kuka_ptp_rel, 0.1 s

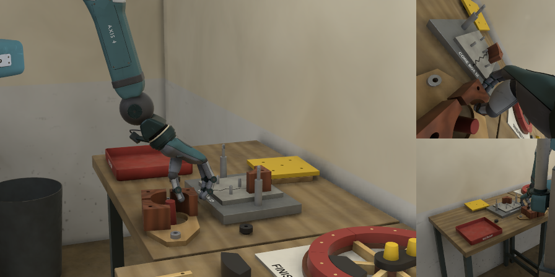R joints -41 69 97 -25 -25, 494 378 908, 23 -13 -96, 49 87 0, 37, tips 15 21 124, 24 73 125, 7 73 125. Torso joints 876. Base. Camera 1360 -546 1361, -64 73 -24, 75 66 0

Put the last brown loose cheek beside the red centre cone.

PTP_REL {A1 0.00, A2 -1.45, A3 1.09, A4 0.34, A5 0.00}
GRIP(36.8)
